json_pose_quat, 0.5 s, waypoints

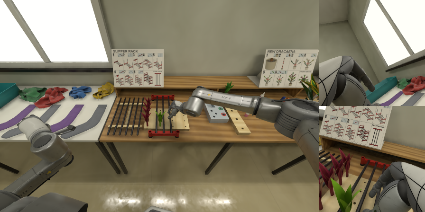R 656 74 149, -5 43 -90, 98 19 3, 14, tips 15 29 134, 17 72 136, 7 47 80, -11 43 71. L 353 638 261, 34 64 -68, -15 -68 -72, 14, tips 15 -29 134, 17 -72 135, 7 -47 80, -11 -44 71. Base. Camera 135 20 713, 71 16 -69, 22 -98 0
{"right": {"position": [0.656, 0.074, 0.149], "rotation": [0.159, -0.618, -0.755, -0.151], "gripper": 0.014, "thumb": [0.015, 0.029, 0.134], "index": [0.017, 0.072, 0.136], "middle": [0.007, 0.047, 0.080], "ring": [-0.011, 0.043, 0.071]}, "left": {"position": [0.353, 0.638, 0.261], "rotation": [0.375, -0.907, 0.138, -0.131], "gripper": 0.014, "thumb": [0.015, -0.029, 0.134], "index": [0.017, -0.072, 0.135], "middle": [0.007, -0.047, 0.080], "ring": [-0.011, -0.044, 0.071]}, "base": [0.000, 0.000, 0.000]}

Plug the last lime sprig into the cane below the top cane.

{"right": {"position": [0.650, 0.104, 0.101], "rotation": [0.195, -0.612, -0.750, -0.158], "index": [0.017, 0.070, 0.136], "middle": [0.006, 0.047, 0.080], "ring": [-0.011, 0.043, 0.072]}, "left": {"gripper": 0.013, "ring": [-0.011, -0.043, 0.070]}}
